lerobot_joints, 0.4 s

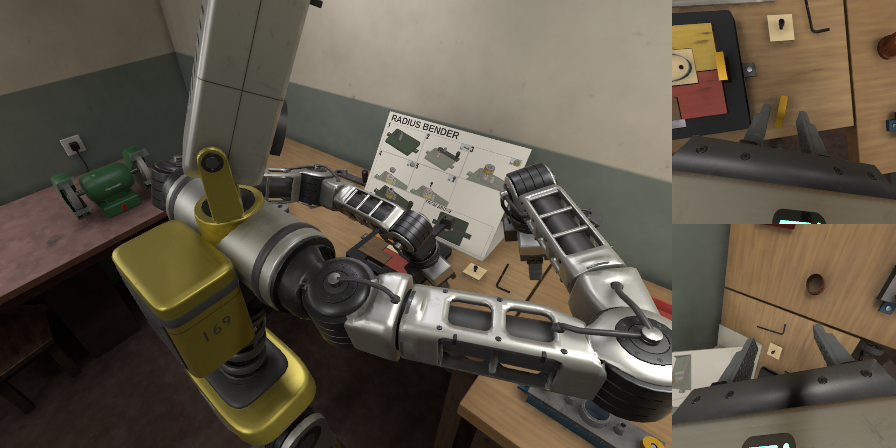R joints 104 71 -98 116 -105 81 106, 463 -332 185, 39 -11 -91, -81 -51 -29, 78. L joints 70 -15 -86 85 -135 92 77, 374 -190 77, 40 -14 -91, -33 -94 0, 37. Torso joints 480. Base. Camera -163 -442 702, 54 57 -62, 69 -72 -6
{"right_j1.pos": 104.3, "right_j2.pos": 71.2, "right_j3.pos": -98.3, "right_j4.pos": 115.9, "right_j5.pos": -104.6, "right_j6.pos": 80.6, "right_j7.pos": 106.5, "right_grip.pos": 71, "left_j1.pos": 69.6, "left_j2.pos": -15.3, "left_j3.pos": -86.2, "left_j4.pos": 85.2, "left_j5.pos": -135.1, "left_j6.pos": 92.2, "left_j7.pos": 77.1, "left_grip.pos": 34, "t1.pos": 480.3, "forward.pos": 0.0, "left.pos": 0.0, "turn_left.pos": 0.0}

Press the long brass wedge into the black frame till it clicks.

{"right_j1.pos": 104.2, "right_j2.pos": 71.2, "right_j3.pos": -98.3, "right_j4.pos": 115.9, "right_j5.pos": -104.6, "right_j6.pos": 80.6, "right_j7.pos": 106.5, "right_grip.pos": 71, "left_j1.pos": 67.8, "left_j2.pos": -14.8, "left_j3.pos": -88.3, "left_j4.pos": 84.2, "left_j5.pos": -136.7, "left_j6.pos": 89.8, "left_j7.pos": 77.3, "left_grip.pos": 26, "t1.pos": 480.3, "forward.pos": 0.1, "left.pos": -0.1, "turn_left.pos": 0.0}
